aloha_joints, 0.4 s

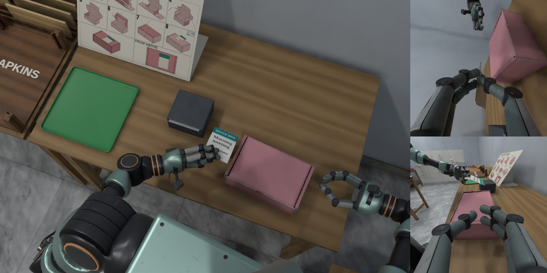R joints 15 13 61 88 -94 -16, 473 -122 143, -1 97 -23, 100 1 0, 4, tips 0 -11 146, 12 10 147, -12 10 146. L joints -24 23 91 125 -52 -109, 407 191 148, 62 -78 -8, -14 -1 -99, 0, tips 0 5 144, 12 -5 145, -12 -6 146. Torso joints 826. Base. Camera 55 45 1279, 32 16 -93, 45 -89 0
[-0.412, 0.404, 1.589, 2.188, -0.915, -1.897, 0.00, 0.000, 0.005, 0.144, 0.012, -0.005, 0.145, -0.012, -0.006, 0.146, 0.257, 0.227, 1.058, 1.544, -1.635, -0.272, 0.03, 0.000, -0.011, 0.146, 0.012, 0.010, 0.147, -0.012, 0.010, 0.146, 0.826, 0.000, 0.000, 0.000]

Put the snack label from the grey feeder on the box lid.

[-0.382, 0.185, 1.643, 1.891, -0.928, -1.786, 0.00, 0.000, -0.020, 0.127, 0.012, 0.016, 0.133, -0.012, 0.018, 0.133, 0.257, 0.228, 1.056, 1.545, -1.636, -0.272, 0.03, 0.000, -0.011, 0.146, 0.012, 0.010, 0.147, -0.012, 0.009, 0.147, 0.826, 0.000, 0.000, 0.000]
